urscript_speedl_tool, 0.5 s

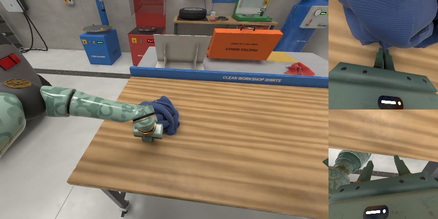R 429 302 147, 0 100 -2, 97 1 25, 59. L -59 502 344, 3 96 27, 99 0 -11, 5. Base. Head 6 43. Camera 1336, 0 68 73, 100 0 0

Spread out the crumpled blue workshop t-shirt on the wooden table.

speedl(in_tool([0.000, 0.000, 0.000, 0.00, 0.00, 0.00]), a=5) # right
rq_move(117) # right
speedl(in_tool([0.031, -0.001, -0.070, -0.01, 0.05, 0.00]), a=5) # left
rq_move(250) # left
set_base([0.000, 0.000, 0.000])
set_head([0.00, 0.00])
